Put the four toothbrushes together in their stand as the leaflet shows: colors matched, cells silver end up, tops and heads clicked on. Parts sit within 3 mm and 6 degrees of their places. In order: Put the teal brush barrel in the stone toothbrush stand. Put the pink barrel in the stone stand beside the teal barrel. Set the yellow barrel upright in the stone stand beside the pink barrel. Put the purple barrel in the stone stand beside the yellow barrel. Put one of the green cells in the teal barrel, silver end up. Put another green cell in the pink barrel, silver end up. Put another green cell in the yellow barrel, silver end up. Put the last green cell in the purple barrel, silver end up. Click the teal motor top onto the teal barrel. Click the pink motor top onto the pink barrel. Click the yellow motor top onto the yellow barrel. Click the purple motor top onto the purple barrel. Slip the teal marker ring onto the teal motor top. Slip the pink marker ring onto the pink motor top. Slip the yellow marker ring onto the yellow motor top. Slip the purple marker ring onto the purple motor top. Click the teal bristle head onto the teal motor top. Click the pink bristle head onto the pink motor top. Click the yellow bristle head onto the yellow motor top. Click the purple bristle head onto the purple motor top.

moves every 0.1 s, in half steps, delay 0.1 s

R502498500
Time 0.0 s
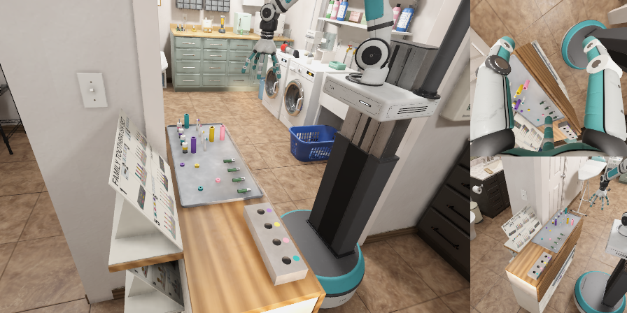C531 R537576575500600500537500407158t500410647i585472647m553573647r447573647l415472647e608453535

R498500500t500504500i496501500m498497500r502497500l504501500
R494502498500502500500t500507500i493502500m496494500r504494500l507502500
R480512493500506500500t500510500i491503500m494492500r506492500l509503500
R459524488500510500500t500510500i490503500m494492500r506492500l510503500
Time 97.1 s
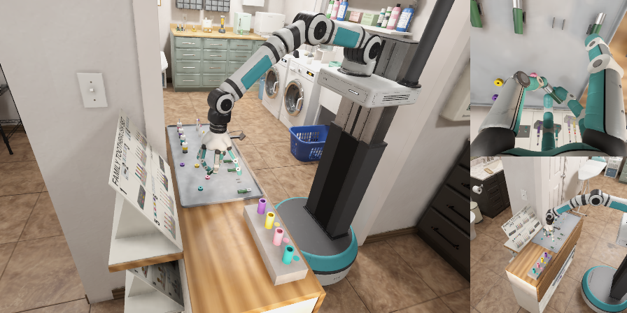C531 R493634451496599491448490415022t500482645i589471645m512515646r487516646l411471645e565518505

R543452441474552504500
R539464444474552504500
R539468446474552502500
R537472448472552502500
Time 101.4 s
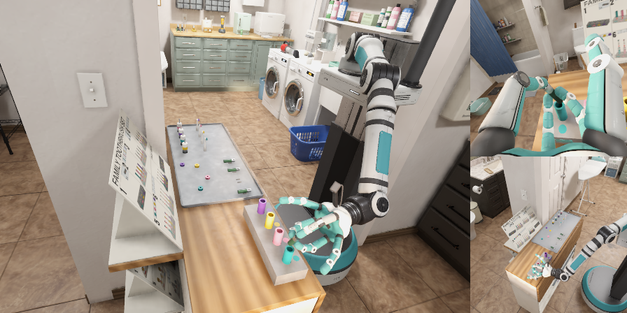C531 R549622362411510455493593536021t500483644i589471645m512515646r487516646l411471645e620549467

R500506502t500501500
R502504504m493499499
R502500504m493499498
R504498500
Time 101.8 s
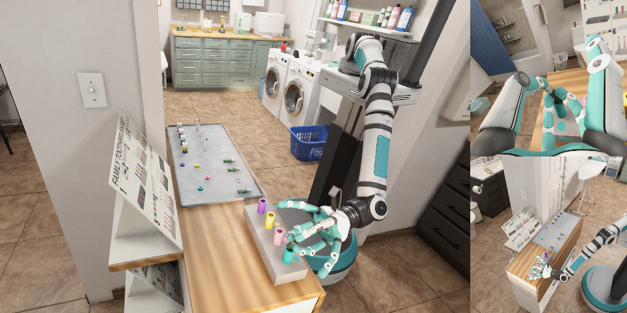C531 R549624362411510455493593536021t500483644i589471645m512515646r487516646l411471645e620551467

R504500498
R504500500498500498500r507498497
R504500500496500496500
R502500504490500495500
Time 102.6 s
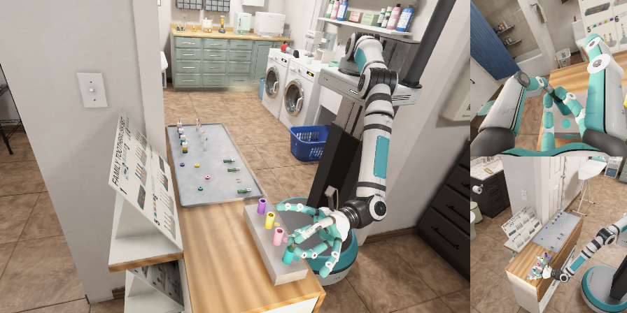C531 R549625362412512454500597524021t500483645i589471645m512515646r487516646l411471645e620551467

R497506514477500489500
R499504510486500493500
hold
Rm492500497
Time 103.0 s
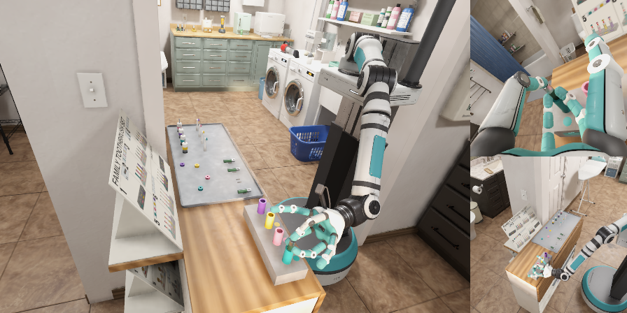C531 R548627364413511452509599508021t500483645i589471645m512515646r487516646l411471645e618549467

hold
Rm495499498r505498498
Rt500500499m498499500r502499500
Rt500499500m501500500r500501500
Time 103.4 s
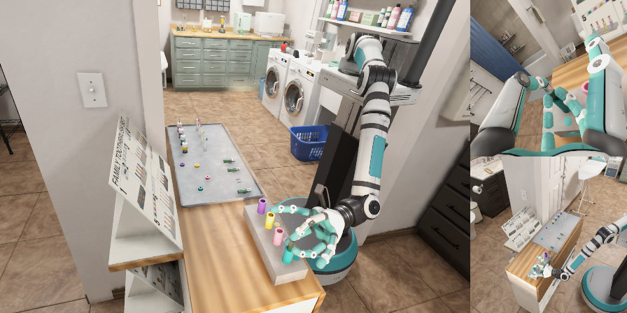C531 R548627364413511452509599508021t500483645i589471645m512515646r487516646l411471645e618549467

hold
Rt500498501m500501500r500501500
Rm500501500r500501500
Rt500496500m501503500r499503500
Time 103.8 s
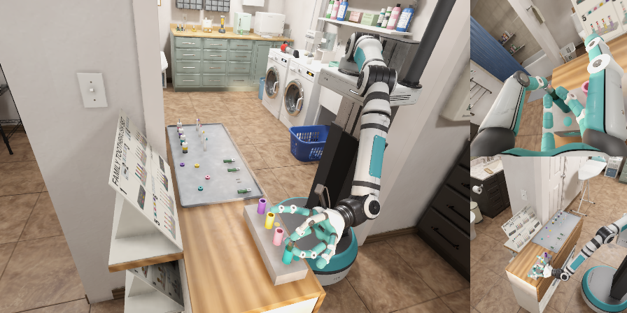C531 R548627364413511452509599508024t500483645i589471645m514516646r486517646l411471645e618549467

Rt500492501i508497496m504507500r496507500l492497496
Rt500488501i513496492m506510500r494511500l485495491
Rt500486502i516495490m507511501r492514500l482494489
Rt500489501i515495489r492514500l486495490
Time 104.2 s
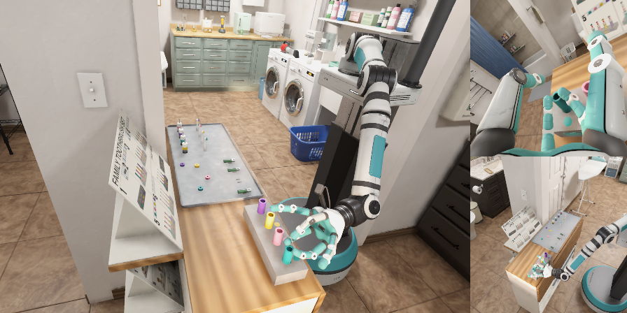C531 R548627364413511452509599508041t500472646i598468641m518523646r482523646l402468640e618549467

Ri511497492m503505500r495508500l490497492
Ri508498494r499500500l495498495
Ri504499496r502497501l497499498
Ri502499498m500501500
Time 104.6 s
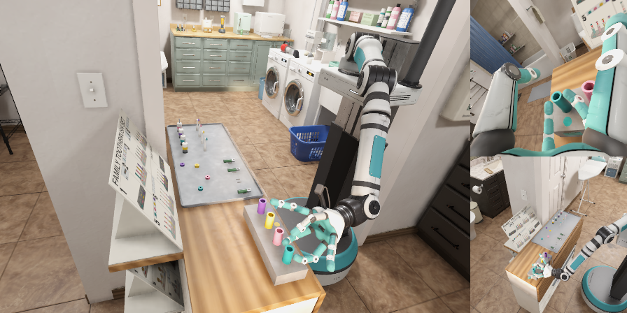C531 R548627364413511452509599508059t500464647i611464631m522529646r476533646l392465634e618549467

R502490504l496499496
R504480506r501499500
R511454509504498500500i503499497l497499497
R511436519512496499500
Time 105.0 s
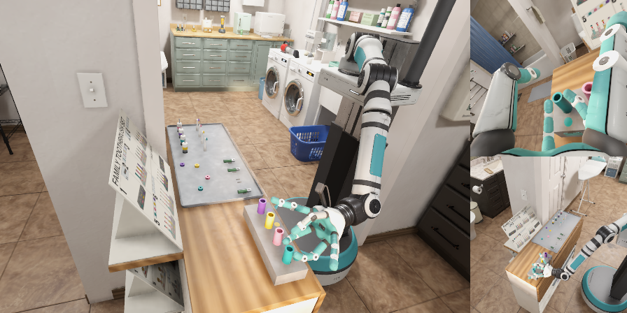C531 R548625365413511452509599508057t500464647i611464631m521529646r478530647l389464631e619547467

R499448544532492498500
R484476569550486499500
R475492580556482499500
R473502582556480499500
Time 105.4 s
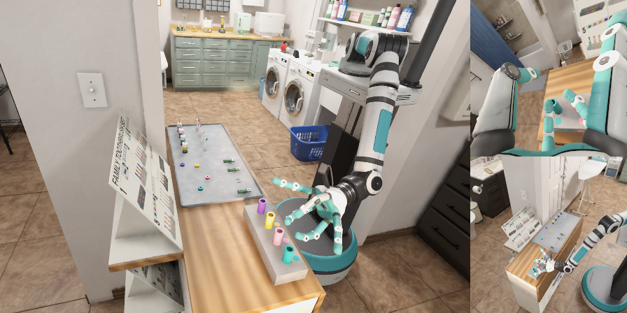C531 R548616373416522450507595530057t500464647i611464631m521529646r478530647l387463629e616523468

R473506578554476499500
R474506576554474499500
R476506574552472499500
R476504572550468499500
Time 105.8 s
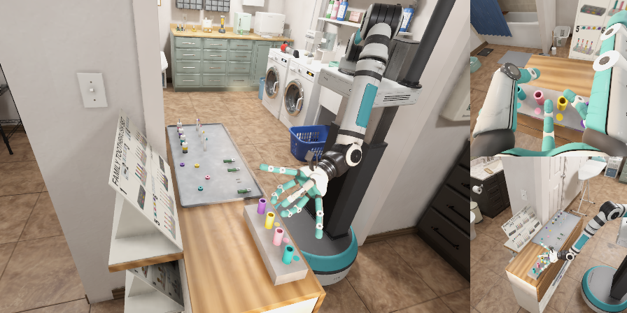C531 R542618390425543450498574567057t500464647i611464631m521529646r478530647l387463629e608506475

R474504570548466499500
R474504570546464499500
R476506568546462499500
R476504568544460499500
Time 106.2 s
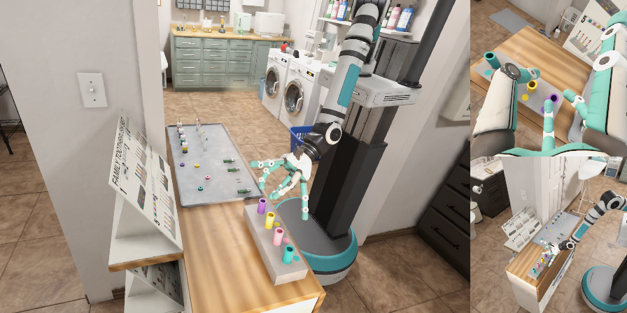C531 R536620405438562451476545586057t500464647i611464631m521529646r478530647l387463629e600495483

R476504568542460499500
R476506568540458500500
R478506565538456500500
R478504565536456498500
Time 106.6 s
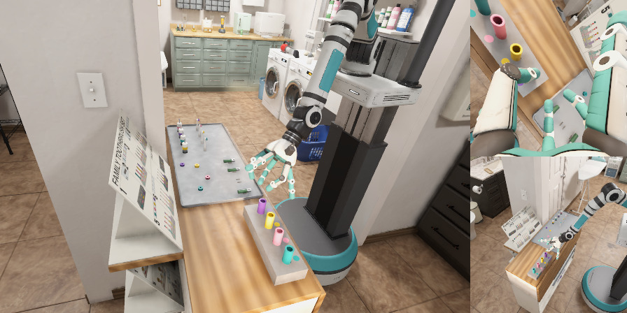C531 R531623419452576457448515584057t500464647i611464631m521529646r478530647l387463629e593489492

R481504557530460498500
R483504547522466499500
R485504545522470499500
R485504551522468499500
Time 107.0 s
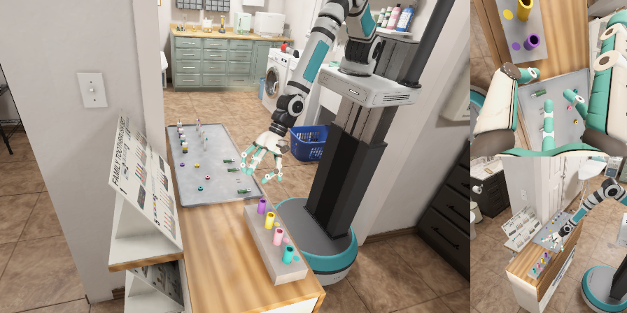C531 R526624432466587464423496564057t500464647i611464631m521529646r478530647l387463629e587487499

R483504555524464499500
R479506559526460496500
R476508566528456494500
R474508572528452494500
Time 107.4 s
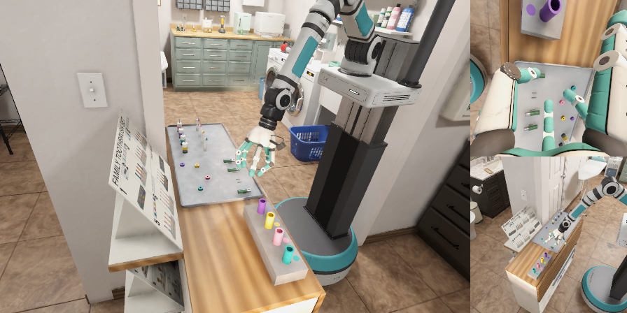C531 R522626442475592471410488541057t500464647i611464631m521529646r478530647l387463629e583487503

R473508578528450492500
R471510582528450492500
R469518590527450490500
R471530588527454486500
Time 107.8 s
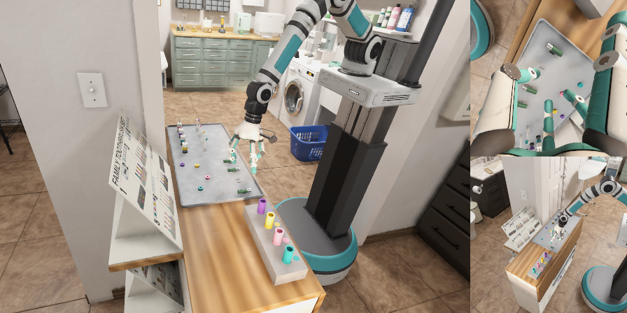C531 R516628459488598484401488501057t500464647i611464631m521529646r478530647l387463629e577489508

R478546567521462487500
R486554541515474491500
R495538518508488496500
R498516506
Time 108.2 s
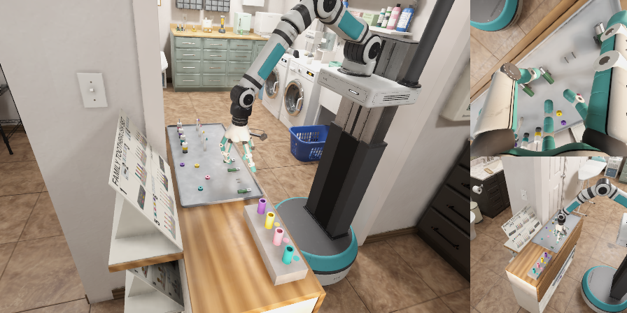C531 R511638474500600499404499471057t500464647i611464631m521529646r478530647l387463629e569499510

R500504504
R502500504
hold
hold
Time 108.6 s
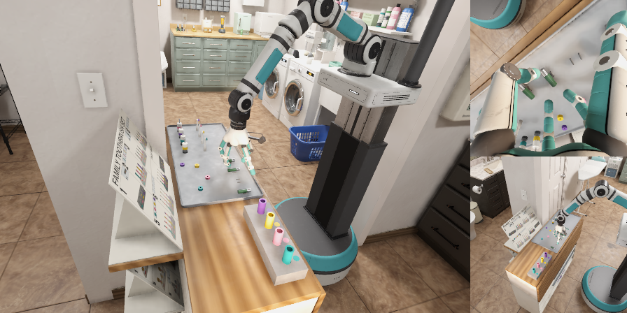C531 R511641475500600500405500470057t500464647i611464631m521529646r478530647l387463629e568501510

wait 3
R500500502
R500506502
R502518502
R502530502
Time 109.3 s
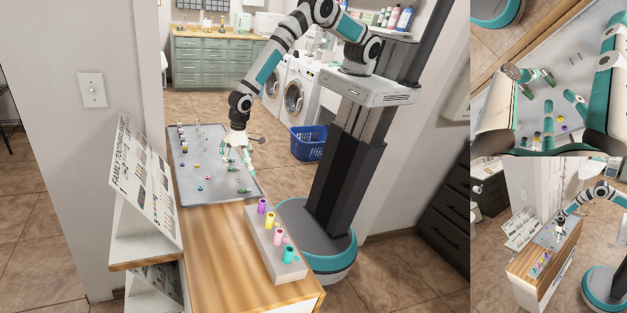C531 R510642474500600500404500470057t500464647i611464631m521529646r478530647l387463629e568502510

R500538502
R500536502
R502522504
R500508504
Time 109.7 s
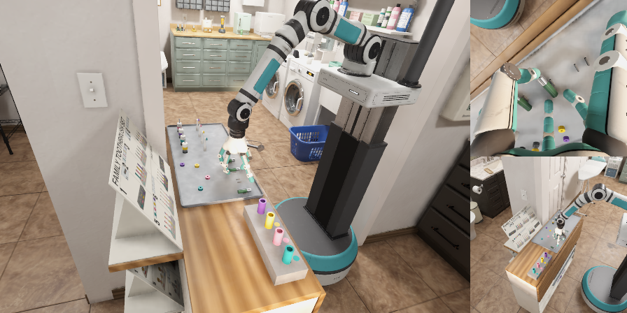C531 R511650474500600500404500470057t500464647i611464631m521529646r478530647l387463629e566508509

hold
R502500502
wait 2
R502500502500500500500t500502500i501499498m499499500r501499500
Rt500505500m497496500r503496500
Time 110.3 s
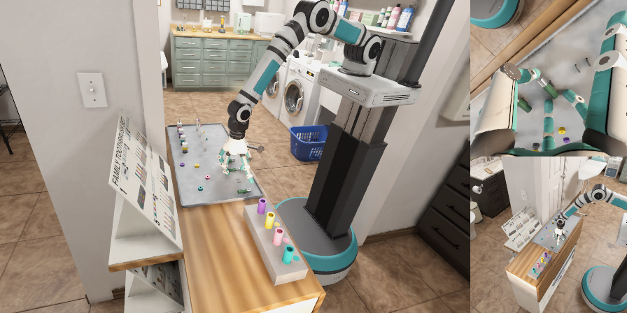C531 R510650474500600500404500470057t500464647i611464631m521529646r479529647l387463629e566509508

hold
Rt500505500m497496500r503496500
Rt500505500m497496500r503496500
Rt500505500i504499496m497496500r503496500
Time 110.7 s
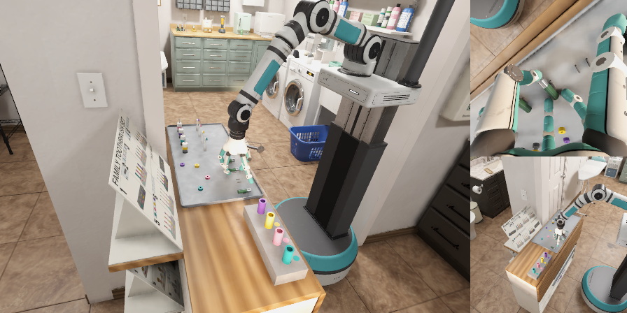C531 R510650474500600500404500470048t500468647i609464633m519526646r481526647l387463629e566509508

Rt500505500m497496500r503496500
Rt500505500m497496500r503496500
Rt500505500m497496500r503496500
Rt500505500m497496500r503496500
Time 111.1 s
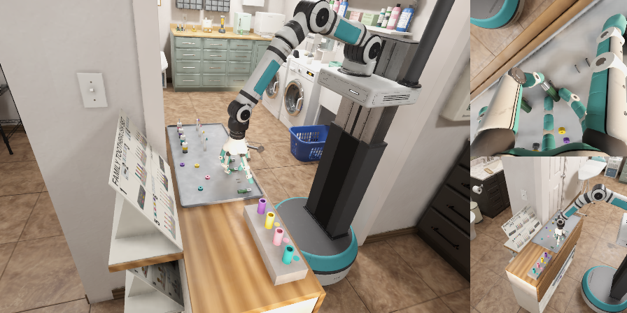C531 R511650474500600500404500470035t500475647i609464633m515521647r485521647l387463629e566509508

Rt500505500m497496500r503496500
Rt500503500m499498500r500499500
Rt500503498i504499497m498498498r502498498l501500501
Rt500505497i501500499m496496497r504496497l505502504
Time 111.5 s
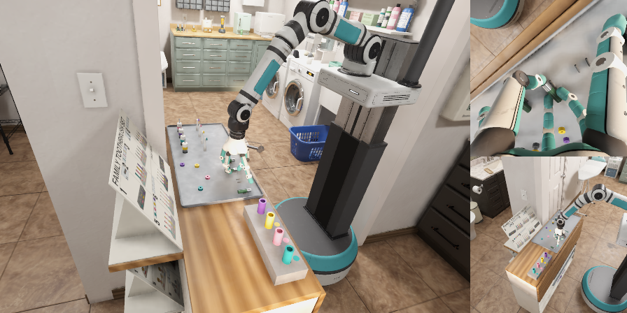C531 R510650474500600500404500470029t500479647i609464633m514518647r486519647l387463629e566509508

Rt500505497i496501503l506502505
Ri494502505r504496498l506502505
R500500504i494502505m496497498r504497498l506502505
Ri494502505r505498498l506502505
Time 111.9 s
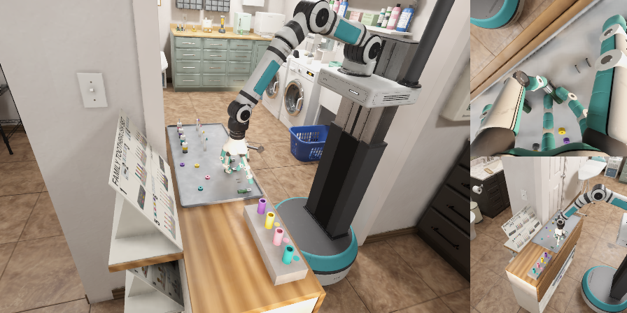C531 R510651474500600500404500470024t500482645i607465634m513516645r487517645l392465633e566509508

R502500502i494502504m495499498l506502504
Ri494502504m495499499l506502504
Ri497501502l506502504
Ri496502503m495499499l507502504
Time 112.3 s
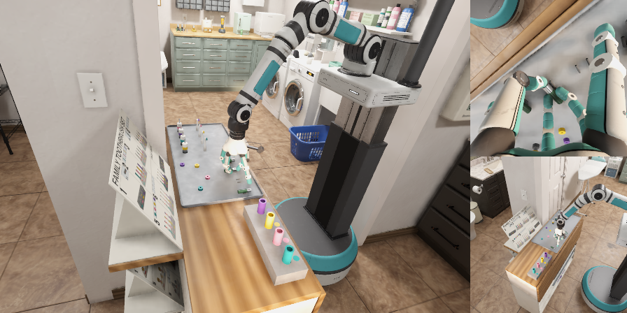C531 R510651474500600500404500470023t500482645i599467640m513516645r487516645l400467639e566509508

Ri496502502l507502504
Ri497501502r505499499l507502504
R502496504m495500499r506499499l506502503
R502492504i498501501
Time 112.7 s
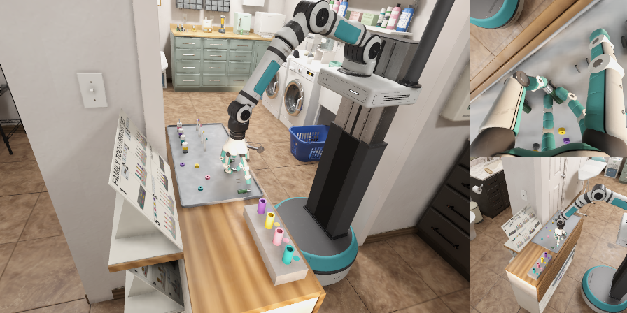C531 R510651474500600500404500470024t500482645i595469643m513516645r487517645l408470644e566509509

R500482502i499500500m494499498r506498498
R500472502t500501500m493499498
R502476502i498500501
R502486502i497501501r507498497
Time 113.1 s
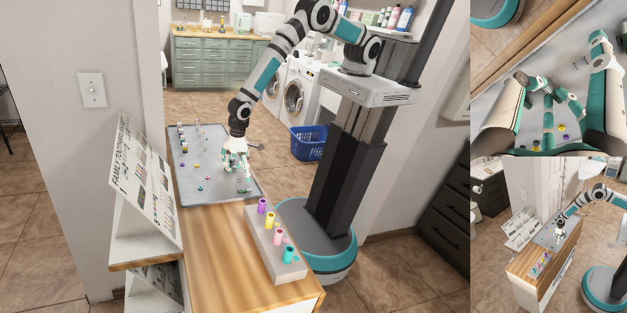C531 R510648474500600500404500470024t500482645i594469643m513517646r487517646l411471645e566506509

R500494502
Ri498501501m493498497
Ri498501501
hold
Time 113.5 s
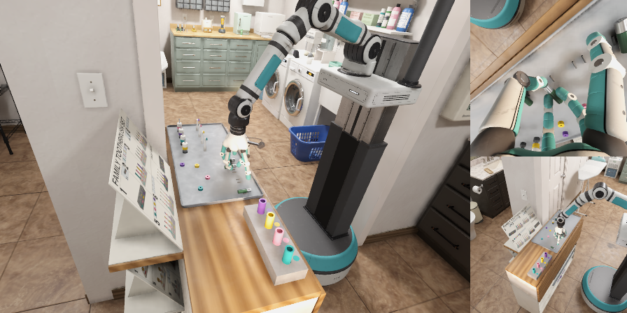C531 R510646474500600500404500470024t500482645i591470644m513517646r487517646l411471645e567505509

R502496502
R502492502500502500500m492499497r508498497
R502486500498504502500
R505476490494508504500
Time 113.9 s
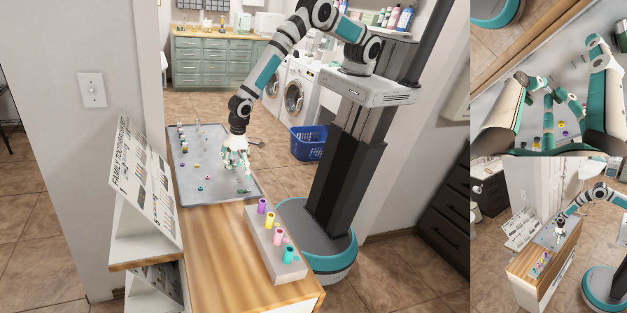C531 R511646474500600500404500471024t500482645i590471645m512516646r487517646l411471645e567505509

R511468475490514507500
R519466453483526511500
R528466430477538513500
R530470424475544514500
